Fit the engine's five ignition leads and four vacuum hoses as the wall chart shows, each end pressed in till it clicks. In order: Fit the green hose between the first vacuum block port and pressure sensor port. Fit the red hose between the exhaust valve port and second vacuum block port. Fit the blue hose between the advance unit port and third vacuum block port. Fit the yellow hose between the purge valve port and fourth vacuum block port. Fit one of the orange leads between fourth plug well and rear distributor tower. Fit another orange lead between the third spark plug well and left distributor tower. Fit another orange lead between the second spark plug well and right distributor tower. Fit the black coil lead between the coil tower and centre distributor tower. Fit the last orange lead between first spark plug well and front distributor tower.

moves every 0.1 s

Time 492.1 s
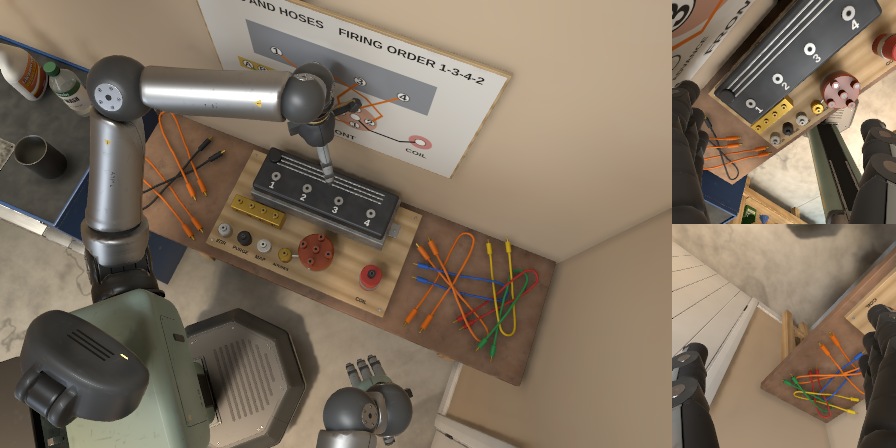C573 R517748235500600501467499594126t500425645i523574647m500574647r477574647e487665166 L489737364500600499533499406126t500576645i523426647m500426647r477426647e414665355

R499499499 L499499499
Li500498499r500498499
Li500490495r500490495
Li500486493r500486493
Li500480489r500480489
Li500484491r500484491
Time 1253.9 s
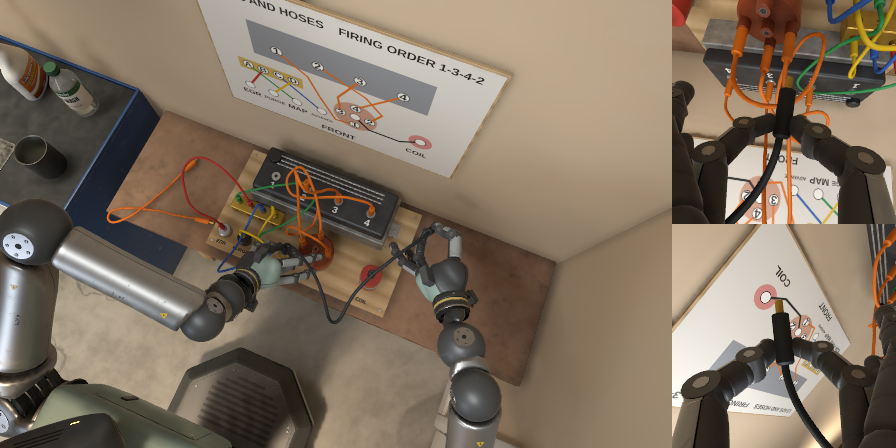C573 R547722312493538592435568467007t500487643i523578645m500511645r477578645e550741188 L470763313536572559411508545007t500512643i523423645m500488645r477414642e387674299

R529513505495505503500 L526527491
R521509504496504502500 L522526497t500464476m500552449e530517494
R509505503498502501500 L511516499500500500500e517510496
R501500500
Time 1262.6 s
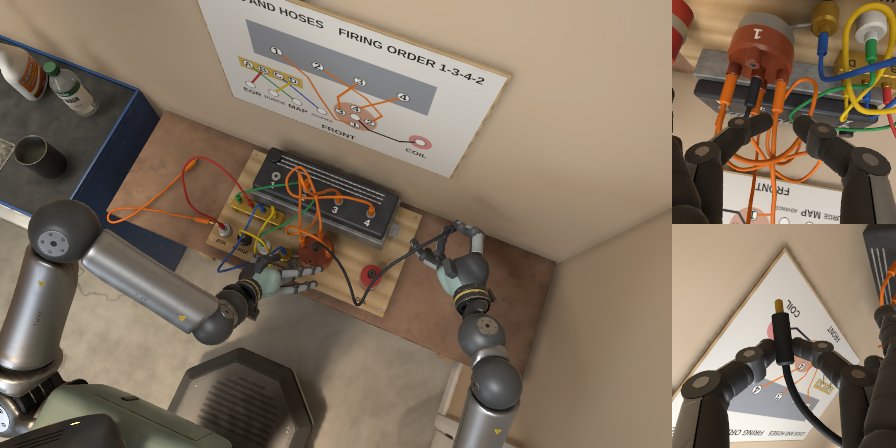C573 R557727314497542591431564467007t500487643i523578645m500511645r477578645e550741192 L464776311536574557410511543017t500517644i523409638m500483646r477405635e389679302

L455457512492498492500i500490492r500493494
L460454516490497490500i500492493
R498499499 L465449517489497488500t500501501e410500505
R492506496499500503500 L472447518488497488500i500496496r500498499e417507499
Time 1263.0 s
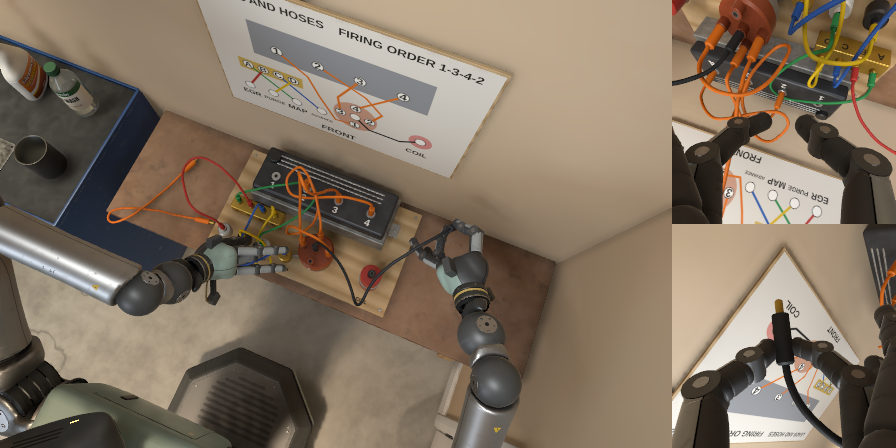C573 R557728315497543590431564467007t500487643i523578645m500511645r477578645e550741192 L448757317545575548412529537019t500519644i523402633m500482647r477398630e351675307

R483517494497501508500 L478444520487497487500i500496496e426513496
R474526492494501513500 L477451527485497487500i500494494e435522496
R467533492491501517500 L472461536485497488500e442529496
R463538492488503521500 L466474545484497488500e449534496
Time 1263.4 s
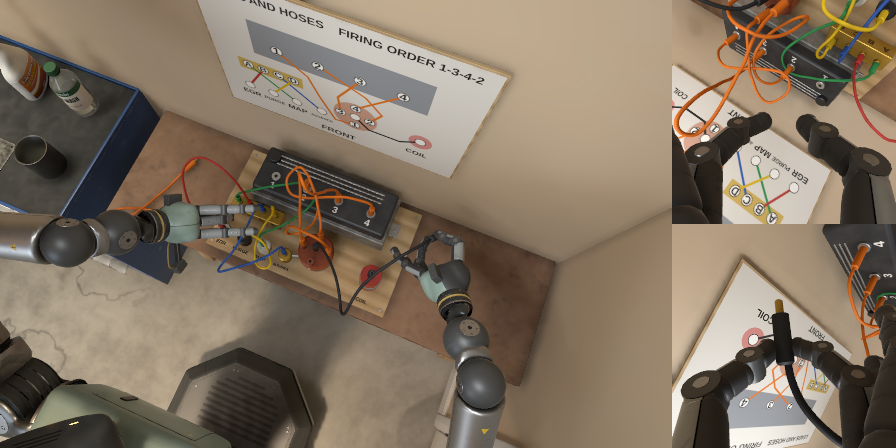C573 R547738312490549587420548464007t500487643i523578645m500511645r477578645e550743188 L438736328557574535418552525020t500519645i523401633m500482647r477397629e321684305

R461539491486504523500 L463486549484497488500i500496496
R460540490485504523500e499507502 L461494550484496489500
R462542490485504522500e499505501 L461500549484497491500
R468543491487504518500e498508499 L463506548484498491500
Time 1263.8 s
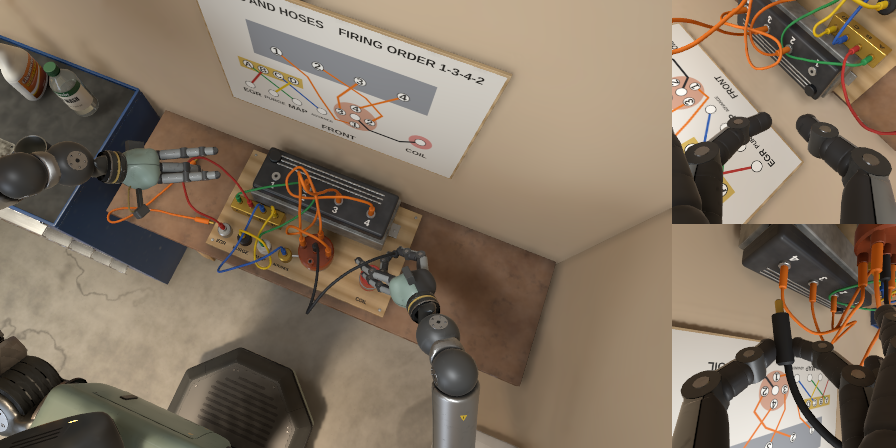C573 R530757308477561576408510463007t500487643i523578645m500511645r477578645e549746188 L422732350568571519427568506020t500519645i523401633m500482647r477397629e306698303

R474543492490503513500 L464512548485498492500
R483539495494502508500 L468521542487498494500i500496496
R493534497 L475529533488498495500
R499522498 L482532524491498496500
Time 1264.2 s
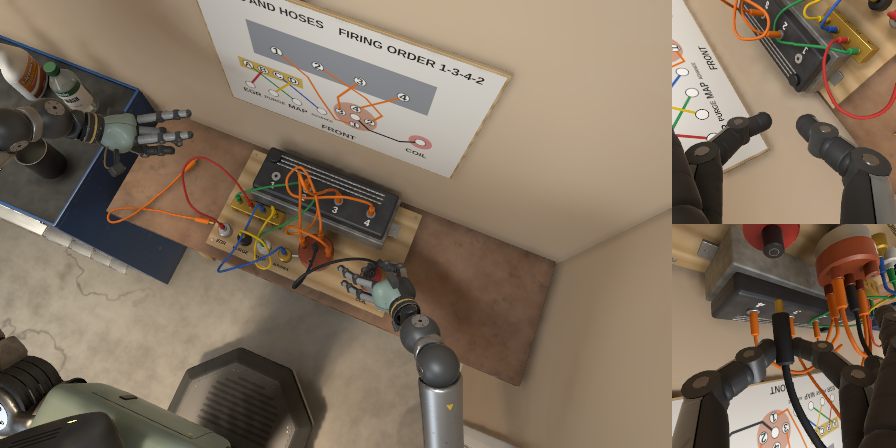C573 R522774306471565571406495466007t500487643i523578645m500511645r477578645e548750185 L408741368575566506435575489020t500519645i523402633m500482647r477397629e304706305

R500508498 L487530516494499497500
L491520509496499499500i500496496
hold
L500500499500500500500
